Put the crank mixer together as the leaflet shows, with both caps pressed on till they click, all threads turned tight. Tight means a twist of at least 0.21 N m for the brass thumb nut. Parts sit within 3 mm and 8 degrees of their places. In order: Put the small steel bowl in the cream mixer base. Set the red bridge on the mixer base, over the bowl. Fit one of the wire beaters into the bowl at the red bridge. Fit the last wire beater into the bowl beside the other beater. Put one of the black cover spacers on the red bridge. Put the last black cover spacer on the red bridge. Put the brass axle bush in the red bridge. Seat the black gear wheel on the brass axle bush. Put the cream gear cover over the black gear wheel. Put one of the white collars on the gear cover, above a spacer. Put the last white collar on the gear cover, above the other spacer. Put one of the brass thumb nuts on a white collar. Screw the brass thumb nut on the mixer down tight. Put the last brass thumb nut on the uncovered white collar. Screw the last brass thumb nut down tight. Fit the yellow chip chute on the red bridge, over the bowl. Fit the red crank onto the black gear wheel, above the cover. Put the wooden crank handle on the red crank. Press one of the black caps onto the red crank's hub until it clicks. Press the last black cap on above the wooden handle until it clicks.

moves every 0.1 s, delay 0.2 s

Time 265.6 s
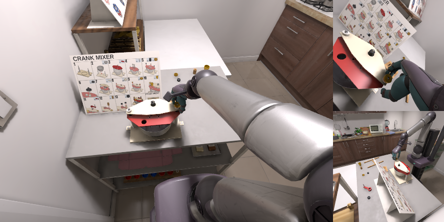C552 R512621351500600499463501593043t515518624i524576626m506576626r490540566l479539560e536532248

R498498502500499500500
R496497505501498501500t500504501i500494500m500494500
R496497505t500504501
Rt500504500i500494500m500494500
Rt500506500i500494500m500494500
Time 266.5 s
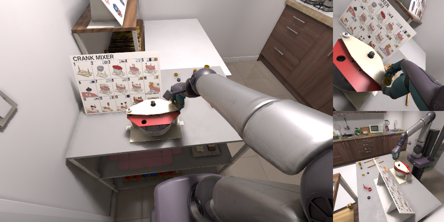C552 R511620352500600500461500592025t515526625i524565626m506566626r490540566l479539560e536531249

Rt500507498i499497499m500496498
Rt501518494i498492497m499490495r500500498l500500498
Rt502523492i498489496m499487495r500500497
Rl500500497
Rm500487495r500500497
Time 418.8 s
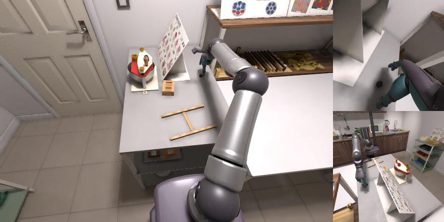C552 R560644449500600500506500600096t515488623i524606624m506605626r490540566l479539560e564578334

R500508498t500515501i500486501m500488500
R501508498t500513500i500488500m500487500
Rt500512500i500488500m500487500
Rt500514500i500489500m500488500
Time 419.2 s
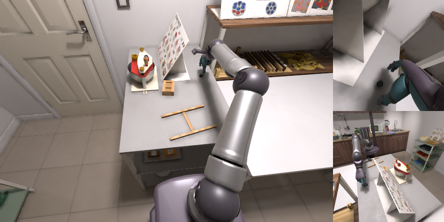C552 R560645449500600500505500600082t515498624i524594625m506596625r490540566l479539560e564578333

Rt500514500i500488500m500488500
Rt500512500i500488500m500488500
Rt499500500i500499500m500499500
Rt500504499i500497499m500498499r500500498l500500498
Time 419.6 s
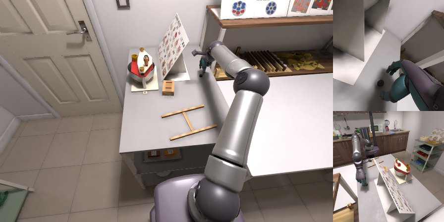C552 R560647449500600500505500600051t515514624i524580626m506580625r490540566l479539560e564578333

Rt500502500i500497500m500497500r500500501l500500501
R499501499m500496500r500500501l500500501
R499507500t500502500m500496500r500500501l500500501
R499514500t500504500i500498500m500499500r500500499l500500499
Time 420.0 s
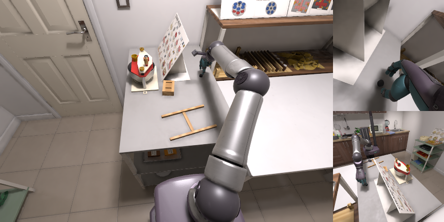C552 R560647449500600500505500600040t515520624i524574625m506575625r490540565l479539559e564578333

R500519500t499500500i500499500r500500499l500500499
R500521500t500502500i500498500m500499500
R500519499t500499500i500501500r500500501l500500501
R500515499i500501500
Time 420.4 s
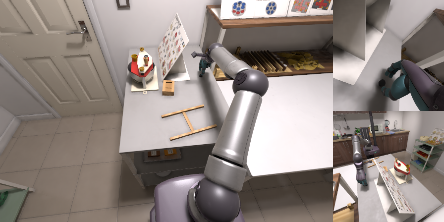C552 R560650449500600500505500600033t515523624i524571626m506572625r490540566l479539559e564579334

Rm500500501
R500504499
hold
hold
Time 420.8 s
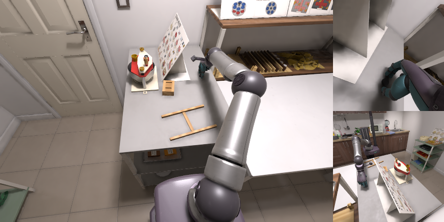C552 R560656449500600500505500600034t515522624i524571626m506571625r490540566l478539560e565581335

Rt500505500i500494500m500494500
hold
Ri500494500m500494500
Rt500504500i500494500m500494500
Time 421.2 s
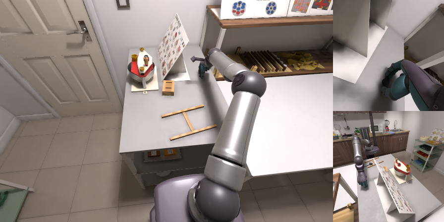C552 R560656449500600500505500600030t515524624i524569626m506568626r490540566l478539560e565581335

Rt500504500i500494500m500494500
Ri500494499m500494499
Rt500499500i500496500m500494499
Rt500504499i499498499m500498499r500500499l501500499
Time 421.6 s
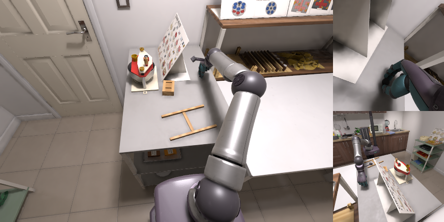C552 R560656449500600500505500600019t515528624i524562626m506562626r490540566l478539560e565581335

Rt501510498i499497499m500497499r500500497l501500497
Rt501513497i499497499m500497498
Rr500500497l501500497
Ri499494498m500494497r500500497l501500497
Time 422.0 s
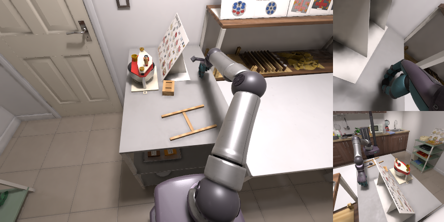C552 R560656449500600500505500600017t515529624i524561625m506560626r490540565l479539558e565581335

Ri499493498r500500497
Rm499494498r500500497l500500498
Rr500500497l500500498
hold
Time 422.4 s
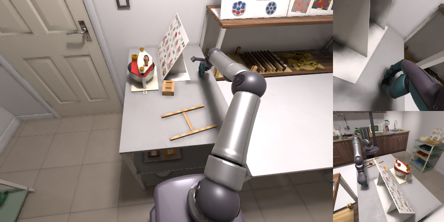C552 R560656449500600500505500600016t515529624i524561626m507560625r491540561l480539555e565581335

Ri499494498r500501497l500501498
R499496498
R496488496
R491477491
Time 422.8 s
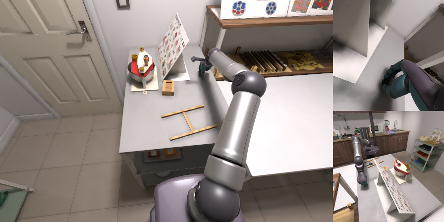C552 R560656449500600500505500600016t515529624i524560626m506560626r491540558l479540553e565581335

R481465481500499500500m500495498r499501499l500501499e498471484
R471458471500498500500
R461456462500497500500
R455459456
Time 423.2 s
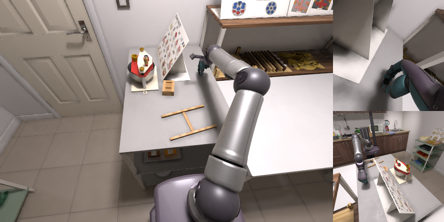C552 R557649446500600500504500600016t515529624i524560626m506560626r490541557l479541552e564577333

R452463453499497500500r500502499l500501499
R450466452499497500500
R448467453
R445467458499497500500
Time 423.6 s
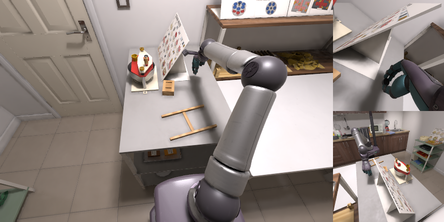C552 R543637433500600501502499600016t515529624i524560626m506560626r490542556l478542551e561561323

R442466467e476474477
R439465478499497500500
R435465491500497500500
R434464500500497500500
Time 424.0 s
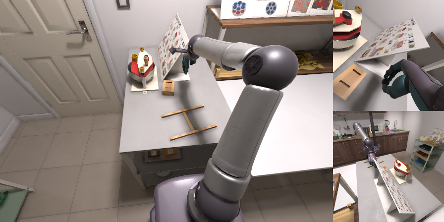C552 R526626422500600500499500600016t515529624i524560626m506560626r490543556l478542550e553549313

R434465507500497500500
R434464511500497500500
R434464514
R434465515500497501500
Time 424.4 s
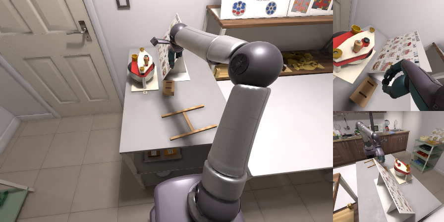C552 R505616422501600500496500600016t515529624i524560626m506560626r490543556l478542550e544547313

R434468515500497501500
R437473514500497500500e460527528
R447480511e463526524
R461486508e470522518
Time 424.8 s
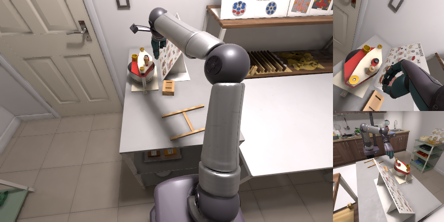C552 R485605428500600500492500600016t515529624i524560626m506560626r490543556l478542550e533552321

R477492504e480514510
Re490508505
Rt499511497
hold
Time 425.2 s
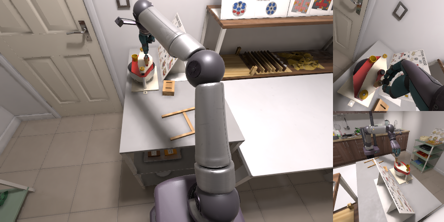C552 R473601431501600500491500600016t515529624i524560626m506560626r490543556l478542550e524559327

hold
hold
hold
R502499499
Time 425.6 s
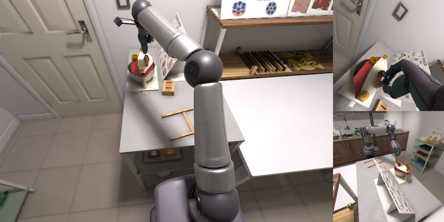C552 R472601431500600500491500600016t514529624i524560625m506560626r490543556l478542550e523560328

hold
R503499500t502511497m500495498
hold
hold
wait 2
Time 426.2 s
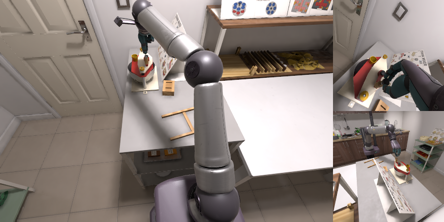C552 R472601431501600500491500600016t514529624i524560625m506560626r490543556l478542550e523560328

R501500499
R501502499
R501504499
R501506499
R501506499
R501506499
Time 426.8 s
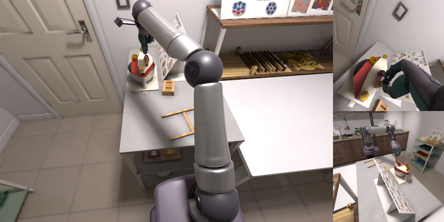C552 R472602431500600500491500600016t515529624i524560625m506560626r490543556l478542550e523560328

R501506499
R501506499
R501507499
R501507499
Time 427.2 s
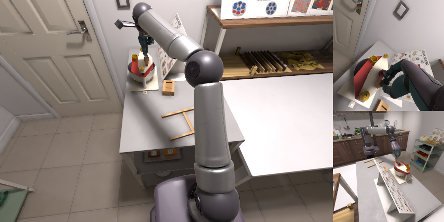C552 R472604431500600500491500600016t515529624i524560625m506560626r490543556l478542550e523560328

R501506499
R501506499
R501506498
R501506498
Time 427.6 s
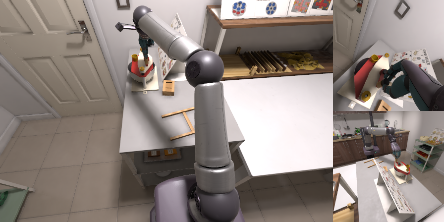C552 R472606431500600500491500600016t515529624i524560625m506560626r490543556l478542550e524560328

R502506499
R501499499
hold
hold
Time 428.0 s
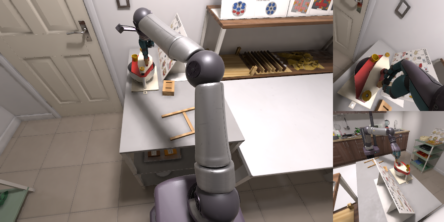C552 R472607431500600500491500600016t515529624i524560625m506560625r490543556l478542550e524560328

hold
hold
hold
R502493499
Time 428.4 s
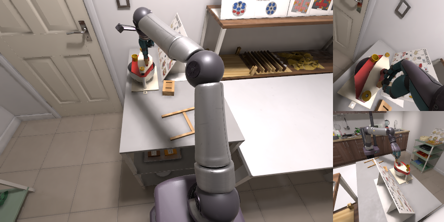C552 R472607431500600500491500600016t515529624i524560625m506560625r490543556l478542550e524560328

R502487499
R501482499
R501481499
R501486499
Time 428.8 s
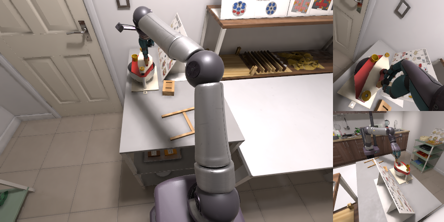C552 R472606431501600500491500600016t515529624i524560625m506560626r490543556l478542550e523560328

hold
hold
hold
hold
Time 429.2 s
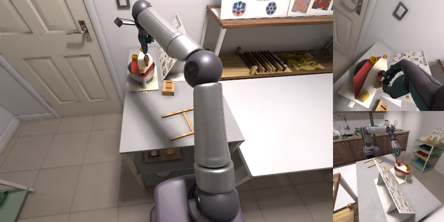C552 R472602431501600500491500600016t515529624i524560625m506560626r490543556l478542550e523560328

R501500499500499501500
R502502499
R502504499500500502500
R502505499499500503500
R502506499499500503500
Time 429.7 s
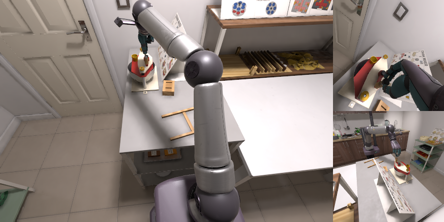C552 R472602431500600500491500600016t515529624i524560625m506560626r490543556l478542550e523560328

R503506500499500503500
R502507500499500503500
R502507499499500503500
R502507499
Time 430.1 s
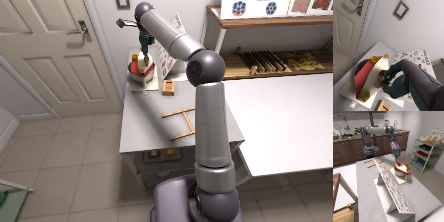C552 R472604431497600499491501600016t515529624i524560625m506560626r490543556l478542550e524560328

R502506499500500502500t502511497
R502506499500500502500
R502506499
R501506499
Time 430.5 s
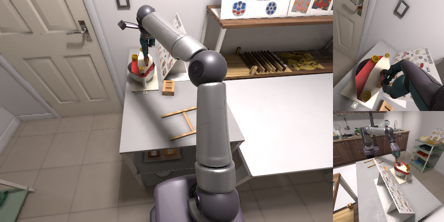C552 R472606431494600498491501600016t515529624i524560625m506560626r490543556l478542550e526560328

R501506499
R501507499
R501499499
hold
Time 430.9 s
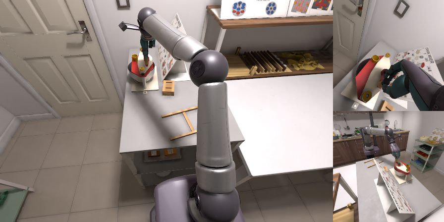C552 R472608431493600498491501600016t516529624i524560625m506560625r490543556l478542550e526560328

hold
R501499499
hold
hold
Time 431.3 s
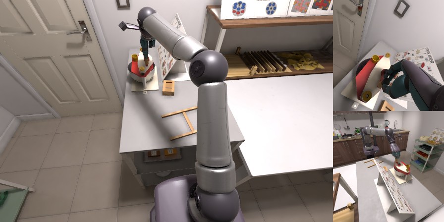C552 R472607431493600498491501600016t516529624i524560625m506560625r490543556l478542550e526560328

R501493499
R501487499
R501482499
R501482499
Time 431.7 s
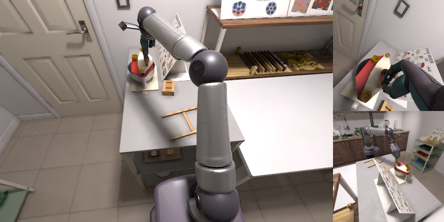C552 R472607431494600498491501600016t516529624i524560626m506560625r490543556l478542550e526560328

R501486499
hold
Rt499511497m500496499
hold
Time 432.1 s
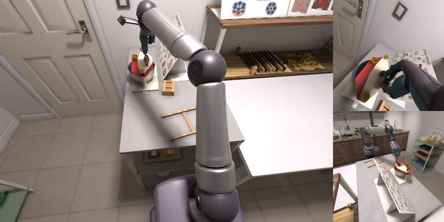C552 R472602431494600498491501600016t516529624i524560626m506560625r490543556l478542550e525560328

hold
hold
R502501498
R502503498
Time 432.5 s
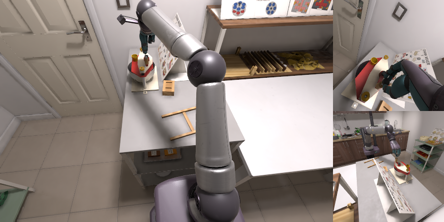C552 R472601431493600498491501600016t514530624i524560625m506561626r490543556l478542550e525560328

R502505498
R502506499
R502506499t502511497
R502506498
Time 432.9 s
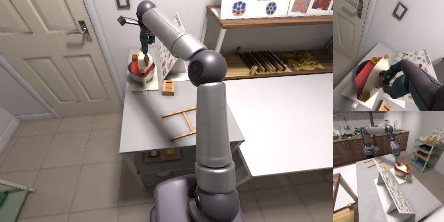C552 R472603431494600498491501600016t514530624i524560625m506561626r490543556l478542550e525559328

R501506498
R501506498
R501506498
R501506498
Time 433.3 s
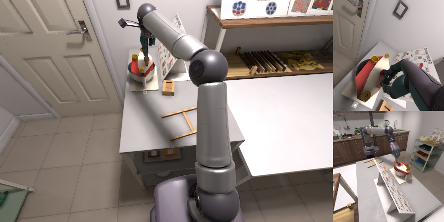C552 R472605431493600498491501600016t515530624i524560626m506561626r490543556l478542550e526559328

R501506499
R501506499
R501507499
R501506499
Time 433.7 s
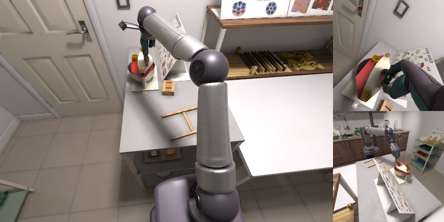C552 R472607431493600498491501600016t515530624i524560626m506560626r490543556l478542550e526559328

R501504499
Rt502511497m500494497
hold
hold
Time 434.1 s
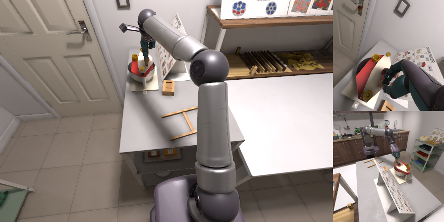C552 R472609431494600498491501600016t515530624i524560626m506560626r490543556l478542550e526559328

R501501499t502519494i498490497m499491496r500500501l501499501
R501503499t503529489i497485495m499487494
R501505499t504532487i497483494m499485493
R502506499
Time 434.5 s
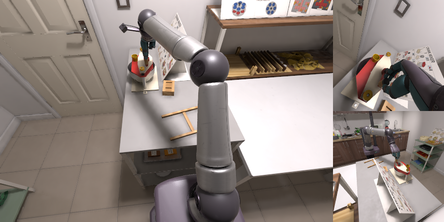C552 R472609431493600498491501600015t515530624i524560626m506560626r490543556l478542551e526559328

R502508499r500500499l500501500
R502510499m499485493
R501511499
R501513499
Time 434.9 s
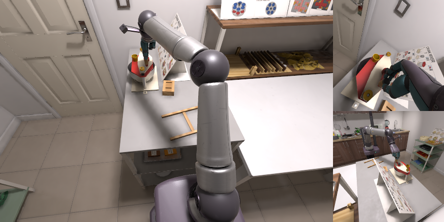C552 R472610431493600499491501600014t516531624i524559626m507559625r490543556l478542551e526559328

R501513499
hold
hold
R501511499
R501509499
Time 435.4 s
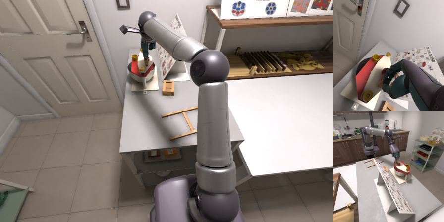C552 R472610432493600499491500600014t516530624i524559625m507558624r490543556l478542551e526559328

R501507499
R501505498
R502503498
R502502499
R502500499
R501499499t502531487i497484493m499485492
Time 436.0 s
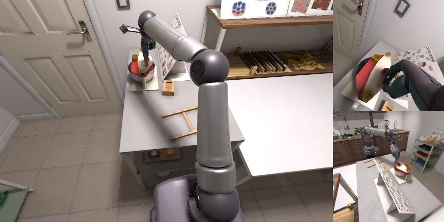C552 R472610431493600499491501600014t516530624i524559626m507559625r490543556l478542551e526559328

hold
hold
R501500499
R501502499t502524491i497488495m498488494
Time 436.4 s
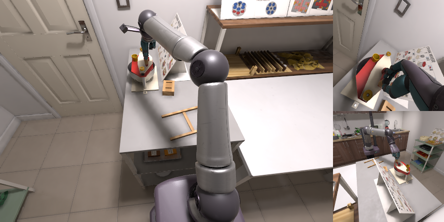C552 R473610431493600498491502600014t516530624i524559625m507559625r490543556l478542551e526559328

Rt500508498i499496499m499496499
Rt500499500i500501500m500501500
Rt500497500i500503500m501503500
Rt500496500i500505500m501505500
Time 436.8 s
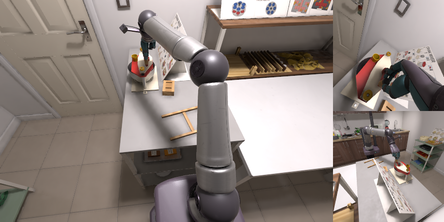C552 R473610431493600498491501600015t516529624i524559626m506559625r490543556l478542551e526559328

Rt499492500i500511500m500511500r500500503l501498502
Rt499494500i500509500r500499504l500499503
Rt499498500i499505500m499506500r500498507l501498505
Rt500502500m499501500l500499503
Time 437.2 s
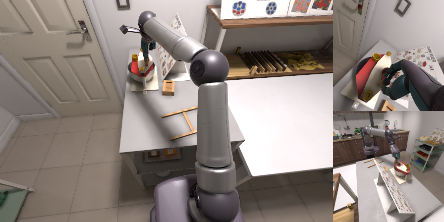C552 R473610431494600498491502600029t516523624i524567626m507567625r490543557l479541552e526559328

Rt500502500r500500503
Rr500500502l500500502
Rr500500502
hold
Rr500500502l500500502
Rr500499501
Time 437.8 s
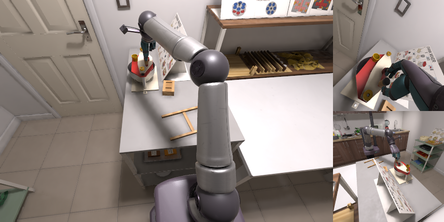C552 R473610431493600498491501600032t516523624i523570626m506570625r490541565l479540557e527559328

R501498499
R501489498l500499501
R502479498t499494500i500506500m500506500
R503470494t499491500i500509500m500509500
R505464488
R507458480t500495500
